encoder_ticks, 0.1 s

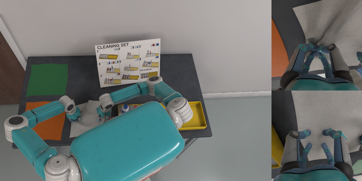R joints 50 21 -74 101 49 -82 63, 336 -20 820, 5 13 -99, 92 38 10, 45, tips 0 -29 123, 29 0 123, 0 29 123, -29 0 123. L joints 69 37 -95 93 -101 57 4, 402 125 812, -6 -12 -99, 37 -92 9, 0, tips 0 6 118, 8 0 119, 0 -6 118, -4 0 117. Torso joints 521. Base. Camera -194 159 2167, 39 -29 -87, -48 -87 8
2613,2287,1204,3197,2611,1116,2768,45,0,-29,123,29,0,123,0,29,123,-29,0,123,2829,2470,968,3109,900,2694,2089,0,0,6,118,8,0,119,0,-6,118,-4,0,117,521,0,0,2048

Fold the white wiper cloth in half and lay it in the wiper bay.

2616,2279,1205,3188,2612,1115,2767,56,0,-36,123,36,0,123,0,36,123,-36,0,123,2828,2470,968,3109,899,2693,2089,0,0,-15,100,-25,0,86,0,25,87,24,0,89,521,0,0,2048
